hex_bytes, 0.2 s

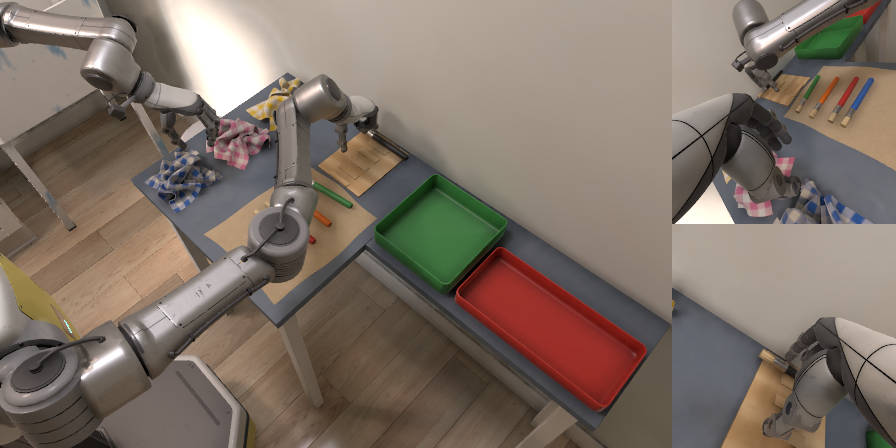R -14 923 885, 1 100 1, 74 -1 67, 55, tips 11 2 134, 16 101 135, 7 47 80, -11 44 71. L -365 815 785, 3 99 -11, -97 0 -24, 44, tips 14 -21 134, 25 -81 136, 6 -81 136, -11 -81 131. Base. Camera 968, -6 83 56, 100 7 0

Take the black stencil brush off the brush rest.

80080080080080080058A7E97B28017FF845801800800800800800800800800800800800800934800800800800800800800800800800800800800800800
